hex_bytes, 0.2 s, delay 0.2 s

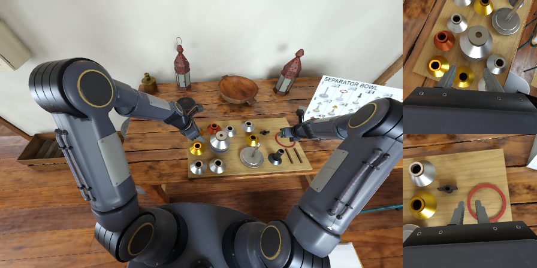R 443 673 494, -3 86 51, 100 0 7, 24. L -4 595 434, 48 86 18, 36 0 -93, 60. Base. Camera 754, 0 81 59, 100 0 0

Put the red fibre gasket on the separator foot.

800800800800800800C888057F87F8800800800755800800800
